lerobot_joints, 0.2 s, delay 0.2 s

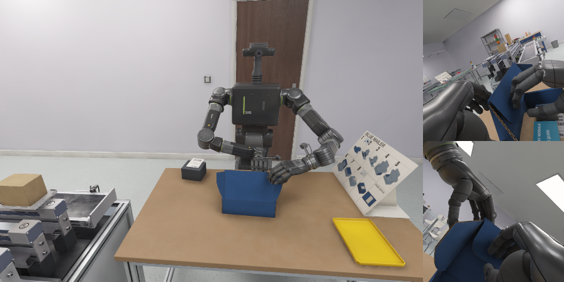R joints 57 10 -99 94 -39 -87 101, 521 59 156, 83 4 -55, 55 3 83, 17, tips 16 36 122, 21 66 124, 4 69 124, -12 70 121, -28 72 109. L joints 49 35 -42 74 110 -55 -49, 560 115 181, 4 -55 -83, -48 72 -50, 59, tips 15 -9 125, 21 -84 125, 4 -83 125, -13 -84 122, -28 -86 109. Torso joints 348. Base. Camera 1474 29 727, -91 -20 -37, -20 98 -3
{"right_j1.pos": 56.8, "right_j2.pos": 10.4, "right_j3.pos": -98.8, "right_j4.pos": 93.7, "right_j5.pos": -38.8, "right_j6.pos": -87.4, "right_j7.pos": 101.3, "right_grip.pos": 18, "right_thumb_x.pos": 16.0, "right_thumb_y.pos": 35.5, "right_thumb_z.pos": 121.7, "right_index_x.pos": 20.9, "right_index_y.pos": 66.3, "right_index_z.pos": 124.0, "right_middle_x.pos": 3.9, "right_middle_y.pos": 69.0, "right_middle_z.pos": 124.3, "right_ring_x.pos": -12.4, "right_ring_y.pos": 70.2, "right_ring_z.pos": 121.5, "right_little_x.pos": -27.7, "right_little_y.pos": 71.9, "right_little_z.pos": 109.4, "left_j1.pos": 49.1, "left_j2.pos": 35.3, "left_j3.pos": -42.3, "left_j4.pos": 74.4, "left_j5.pos": 109.6, "left_j6.pos": -55.3, "left_j7.pos": -48.6, "left_grip.pos": 62, "left_thumb_x.pos": 14.5, "left_thumb_y.pos": -9.5, "left_thumb_z.pos": 124.8, "left_index_x.pos": 20.7, "left_index_y.pos": -84.1, "left_index_z.pos": 125.1, "left_middle_x.pos": 3.7, "left_middle_y.pos": -83.0, "left_middle_z.pos": 125.2, "left_ring_x.pos": -12.6, "left_ring_y.pos": -83.6, "left_ring_z.pos": 121.7, "left_little_x.pos": -27.8, "left_little_y.pos": -85.9, "left_little_z.pos": 109.2, "t1.pos": 348.5, "forward.pos": 0.0, "left.pos": 0.0, "turn_left.pos": 0.0}

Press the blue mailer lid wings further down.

{"right_j1.pos": 57.0, "right_j2.pos": 10.5, "right_j3.pos": -99.2, "right_j4.pos": 94.3, "right_j5.pos": -38.4, "right_j6.pos": -88.0, "right_j7.pos": 101.2, "right_grip.pos": 34, "right_thumb_x.pos": 15.0, "right_thumb_y.pos": 23.1, "right_thumb_z.pos": 124.6, "right_index_x.pos": 21.1, "right_index_y.pos": 72.1, "right_index_z.pos": 125.6, "right_middle_x.pos": 4.0, "right_middle_y.pos": 71.6, "right_middle_z.pos": 125.7, "right_ring_x.pos": -12.4, "right_ring_y.pos": 71.1, "right_ring_z.pos": 121.5, "right_little_x.pos": -27.7, "right_little_y.pos": 73.4, "right_little_z.pos": 109.4, "left_j1.pos": 49.0, "left_j2.pos": 35.3, "left_j3.pos": -42.4, "left_j4.pos": 74.5, "left_j5.pos": 109.5, "left_j6.pos": -55.3, "left_j7.pos": -48.7, "left_grip.pos": 54, "left_thumb_x.pos": 15.5, "left_thumb_y.pos": -15.4, "left_thumb_z.pos": 124.4, "left_index_x.pos": 20.5, "left_index_y.pos": -79.5, "left_index_z.pos": 125.3, "left_middle_x.pos": 3.7, "left_middle_y.pos": -81.0, "left_middle_z.pos": 124.7, "left_ring_x.pos": -12.6, "left_ring_y.pos": -78.6, "left_ring_z.pos": 121.7, "left_little_x.pos": -27.8, "left_little_y.pos": -79.9, "left_little_z.pos": 109.2, "t1.pos": 348.6, "forward.pos": 0.1, "left.pos": 0.1, "turn_left.pos": 0.0}
